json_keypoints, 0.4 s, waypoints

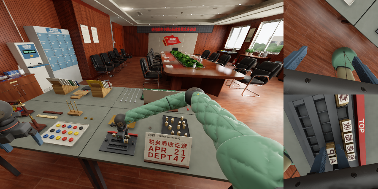R 678 -29 52, 0 0 -100, 91 -41 0, 24. L 594 432 293, 0 0 -100, 0 -100 0, 110. Camera 151 -21 741, 84 -25 -48, -28 -96 1
{"right": {"points": [678.1, -29.2, 171.7, 657.9, -20.4, 51.7, 698.2, -38.5, 51.7]}, "left": {"points": [593.5, 432.4, 412.8, 593.6, 366.9, 293.0, 593.5, 496.9, 292.5]}}

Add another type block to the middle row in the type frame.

{"right": {"points": [678.9, -32.3, 209.4, 658.7, -23.5, 89.4, 699.0, -41.5, 89.4]}, "left": {"points": [593.4, 432.1, 412.8, 593.5, 366.9, 293.0, 593.4, 496.9, 292.7]}}
